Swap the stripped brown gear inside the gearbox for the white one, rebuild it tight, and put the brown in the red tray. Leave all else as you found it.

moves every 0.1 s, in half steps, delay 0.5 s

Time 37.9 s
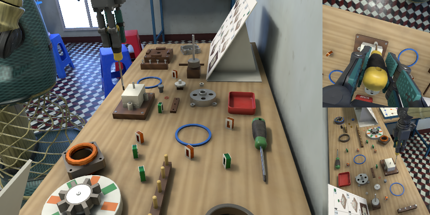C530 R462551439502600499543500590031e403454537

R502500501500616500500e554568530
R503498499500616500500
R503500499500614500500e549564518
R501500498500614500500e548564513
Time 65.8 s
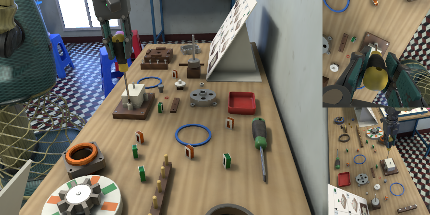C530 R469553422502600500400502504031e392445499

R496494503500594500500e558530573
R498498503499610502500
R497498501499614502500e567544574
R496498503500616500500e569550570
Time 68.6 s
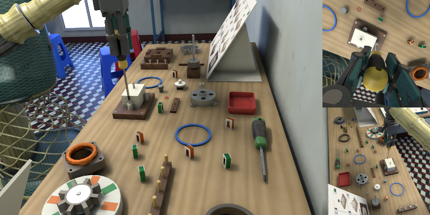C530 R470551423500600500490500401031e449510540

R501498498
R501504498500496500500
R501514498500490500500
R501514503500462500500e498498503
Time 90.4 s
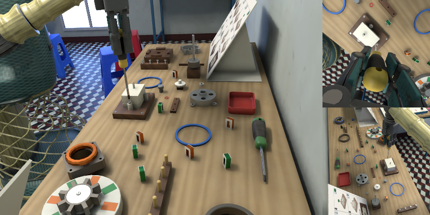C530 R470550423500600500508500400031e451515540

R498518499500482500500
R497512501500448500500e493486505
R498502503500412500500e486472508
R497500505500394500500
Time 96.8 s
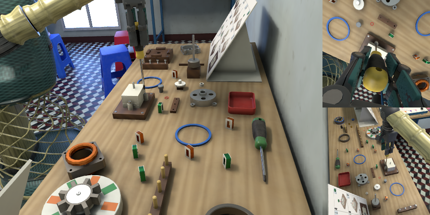C530 R481551436500600500495500400031e450519549

R502498501
R502500501
R500508500498496499500
R499516502498484499500
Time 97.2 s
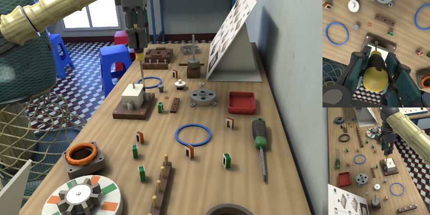C530 R481551435500600500490500401031e450520549

R501512503500448500500e494492506
R501502503500414500500e488474505
R498500503500398500500e485466506
R498500503501396498500
R498500503500396500500e482460504
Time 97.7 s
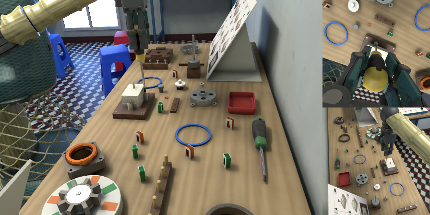C530 R481553436500600499495499400031e450520550

R497500501500396500500e481462501
R497500501500396500500e480458498
R497500501500394500500e479454497
R497500501500392500500e477452496
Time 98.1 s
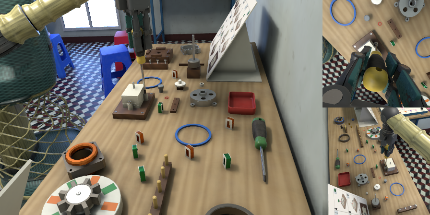C530 R481554436500600499560499420031e447513551

R497500501502390501500e474450493
R496500500503390499500e475448488
R496500500503390499500
R497500498500390500500e470446484
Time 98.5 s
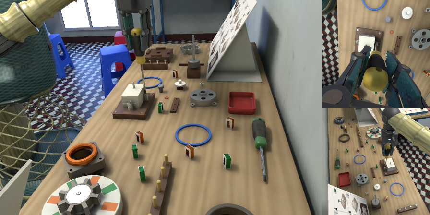C530 R480554436501600498599499486031e443504551

R497500498500392500500e471450482
R497500496500392500500e470448476
R499500497500388500500e467444473
R499500497500386500500e465442469
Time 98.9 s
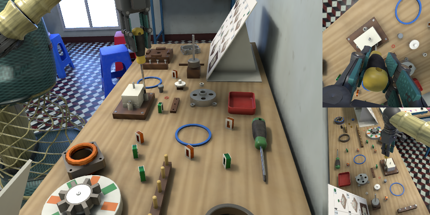C530 R479553436502600499578499563031e437493549

R500500496500386500500e463442464
R500500496502386501500e461442460
R502502497500386500500e458442456
R503502499500384500500e455442452
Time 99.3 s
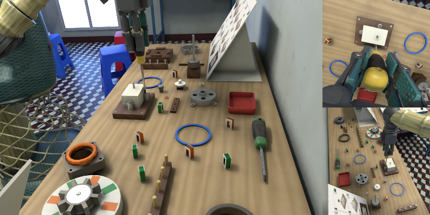C530 R479553436502600500507500600031e430482545

R503502499503384499500e454444447
R503502499503394499500
R502502501503434499500
R500502500502476501500
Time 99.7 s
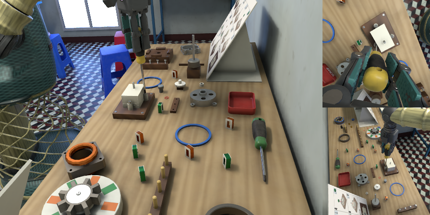C530 R479553435501600500429501571031e422470537

R502502501502496501500
hold
R497500501
R497492501500508500500e504506509
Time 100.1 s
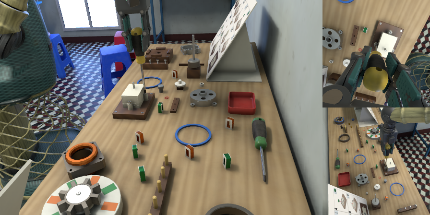C530 R480553435501600500400501507031e413459527

R499486502500520500500e509510517
R499486502502556501500e525526530
R497492501502594501500e540544543
R499500502499612502500e548556549
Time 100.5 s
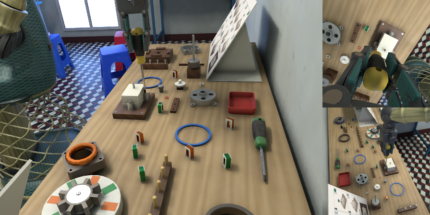C530 R480553435501600501400501504031e413459526

R499500502499614502500e546558549
R498498503500614500500e545558543
R500498504500614500500e542558539
R500500504500614500500e541558534
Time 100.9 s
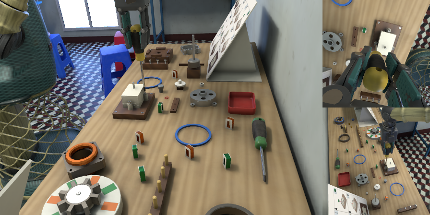C530 R480551435501600501410501543031e417464533

R500500504500614500500e536558529
R501498503500612500500e535556524
R503498504502612501500e533556518
R503500504502610501500e532554516
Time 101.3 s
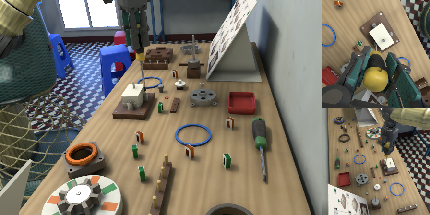C530 R479551435502600500473500596031e427477542

R503500504500608500500e530554516
R503498502500608500500
R502500501500610500500e526550507
R501500498500610500500e527552506
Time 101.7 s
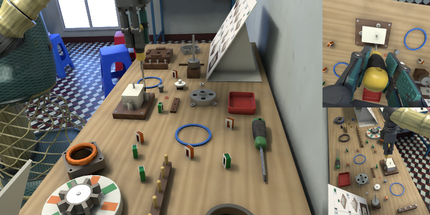C530 R480551436502600500554499584031e435489548

R503500499500610500500e526550503
R502498501501610498500e523544499
R501500498501610498500e522544498
R501500498500608500500e521542496
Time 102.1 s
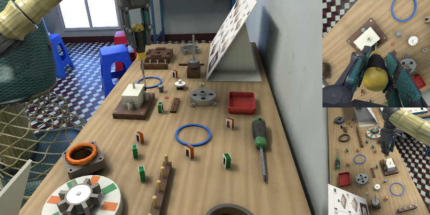C530 R480551436501600499598499518031e440500550

R501500498502606501500e519540495
R501500498500604500500e517538494
R499500497500604500500e517538494
R498498499501594498500
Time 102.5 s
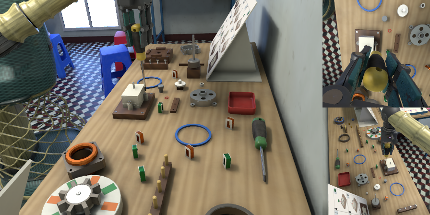C530 R481551436501600499580499440031e446510551

R498498499501556498500e508516493
R498498499500520500500
R500500500
hold
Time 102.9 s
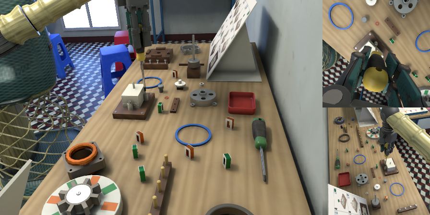C530 R481551436500600499514499401031e450519549

hold
Re495488502
R499502502500498500500e491478504
R496508503500494500500e490476506
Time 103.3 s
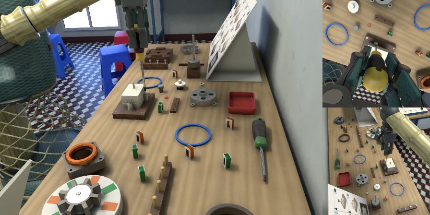C530 R481551435500600500489500401031e451521549

R496514503500480500500e489478508
R501512503500442500500e485470506
R501502503500408500500e483464506
R500500504500394500500
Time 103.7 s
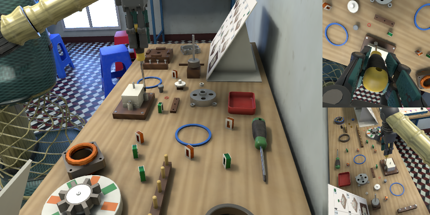C530 R481552435500600500490500401031e450519549

R498500503501392498500e477454504
R498500503501390498500e479458500
R499500502502390501500
R499500502502392501500e476450494
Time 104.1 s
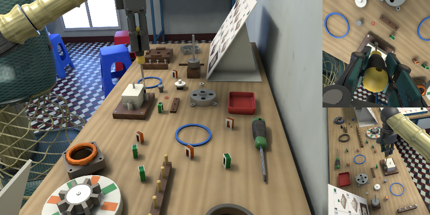C530 R481553436500600499529499404031e447513550

R496500500501392498500e476452494
R496500500501390498500
R497502501500390500500e471448486
R497502501500390500500
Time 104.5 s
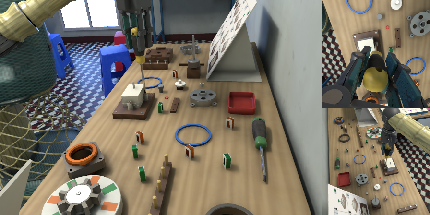C530 R480553436500600498590499456031e442503551

R498502499502390501500e469448481
R497502498502390501500
R497502496502388501500e465444472
R497502496502386501500e466444467
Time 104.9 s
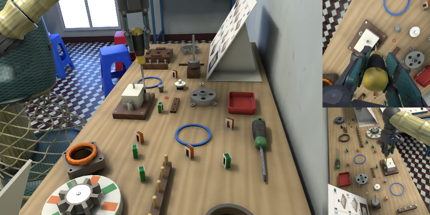C530 R480553436502600499594499535031e436492549

R497502496502386501500e462442461
R497502496502386501500e459440459
R499502497502386501500e457442453
R502502497502386501500e456444448
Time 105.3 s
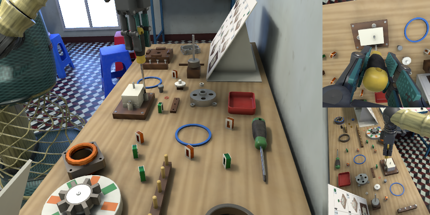C530 R479553436502600499538500593031e429480545

R502502497502384501500
R501502498502384501500e451446436
R503504499502386501500e454450435
R502498501502414501500
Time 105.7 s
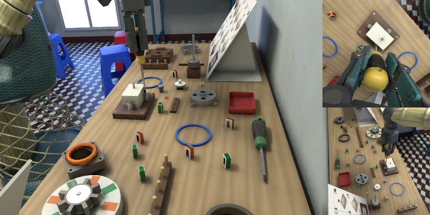C530 R479553435502600500455501589031e420468536

R500488500503466502500
R497484501503524499500e509510512
R499488502502576501500e536534547
R498496503500606500500e549548559
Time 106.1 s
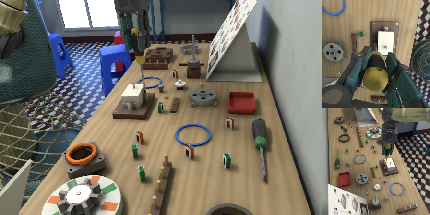C530 R480553435501600499403502524031e410456524

R499498502500614500500
R498498503500614500500e551556556
R498498503502614501500
R502500505502614501500e548562545
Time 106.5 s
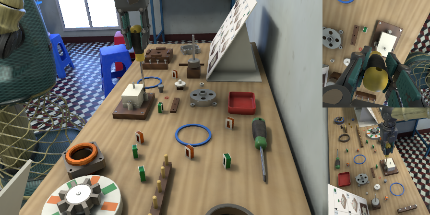C530 R480551435502600501406501534031e410457525

R499500502499614502500
R501500503499614502500e543562538
R502498505500616500500e542562532
R503500504500614500500e537560528
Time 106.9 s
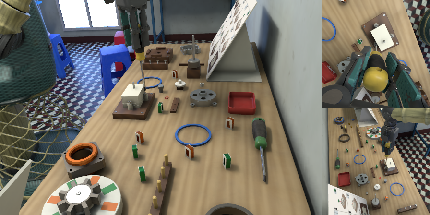C530 R479551435502600501463500593031e420468537

R501500503502610501500e535556519
R502498501502610501500
R503498502500610500500e531552515
R503500502500610500500e532556513
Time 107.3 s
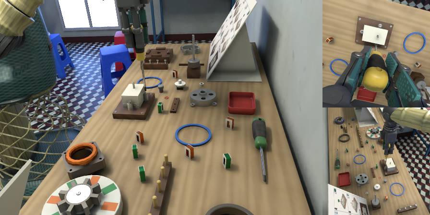C530 R479551436502600500547499588031e430482545

R502500501500608500500e529554509
R501500498500608500500e528550504
R501500498501610498500e524546502
R501500498501610498500e523544499
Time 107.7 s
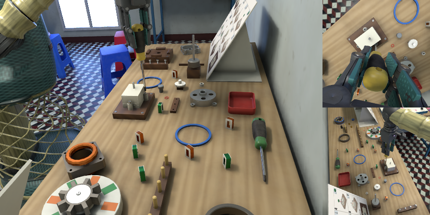C530 R480551436501600499597499526031e437493549

R499500497502610501500e523544496
R499500497502610501500e523544496
R499500497500610500500e521542496
R500498500500604500500e517536494
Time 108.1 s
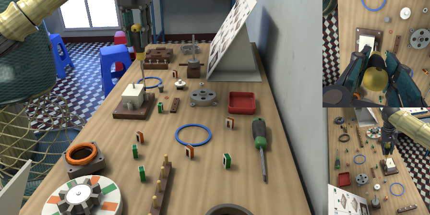C530 R481551436501600499585499447031e443504551

R498498499500568500500
hold
hold
R499498502500500500500
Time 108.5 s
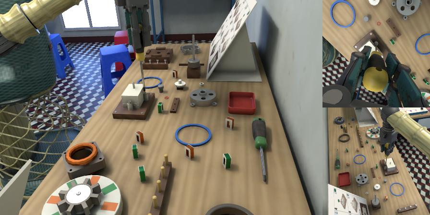C530 R481551436500600500519500402031e448514550

hold
hold
R502498501
R503500502
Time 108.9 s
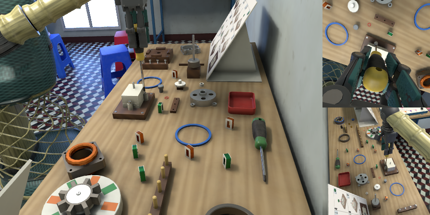C530 R481551435500600500489500401031e449516549

R503508502500494500500
R501516503500484500500
R499512502500454500500e495492504
R498504503500418500500e490480506
R498500503500400500500
R496500503500396500500e481460505
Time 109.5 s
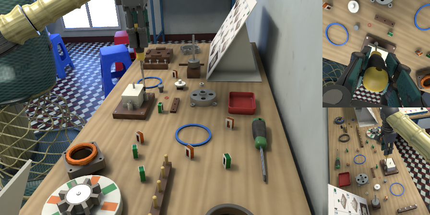C530 R481552436500600500491500400031e449516549

R497500501501394498500e481460501
R497500501501394498500
R497500501500392500500e476454498
R497500501500390500500e476456498
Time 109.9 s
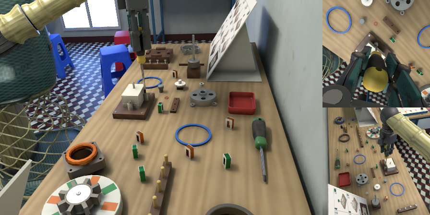C530 R481553436500600499542499409031e446512551

R497500501500390500500e475452495
R496500500501390498500e473448492
R496500500501392498500
R496500500502392501500e469444483
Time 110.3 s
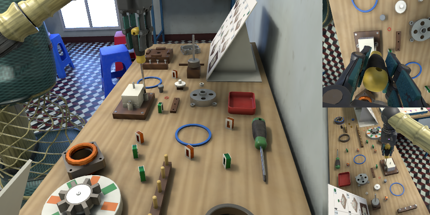C530 R480553436501600499594499466031e442503551

R498500499502390501500e470446479
R497500498502390501500e470446476
R497500498501390498500
R497500496503388499500e461440467
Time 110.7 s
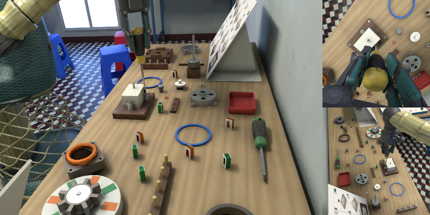C530 R480553436502600499589499546031e436492549

R500502496502386501500
R502502497502386501500e460444457
R501502498503386499500
R501502498503386499500e455442450
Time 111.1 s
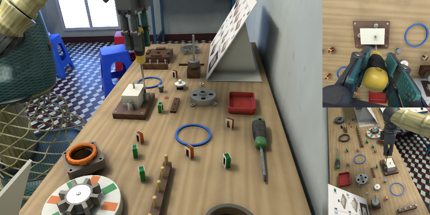C530 R479553436502600499527500596031e429480545

R501502498502386501500
R503502499502386501500e453448440
R503500499502394501500
R500492500503438502500e473472462
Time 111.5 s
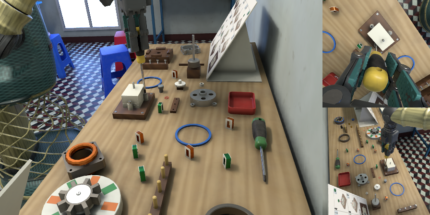C530 R479553435502600500445501584031e420468536

R499484502503494499500e496496495
R499486502502552501500e521522528
R499492502499594502500e543542551
R499498502500612500500e550552558
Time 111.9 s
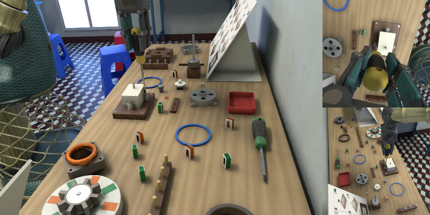C530 R480553435501600500401501516031e410457525

R498500503500614500500
R498498503500614500500e548558549
R500498504500614500500e547560547
R502500505502614501500e547560540
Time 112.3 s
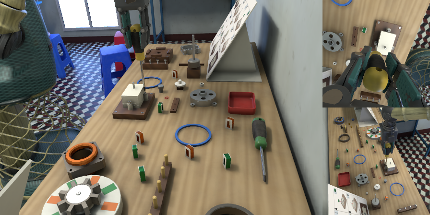C530 R480551435501600501410501543031e413460529

R501500503502614501500
R501500503500612500500e538558530
R501500503500610500500e537562528
R503498504502610501500
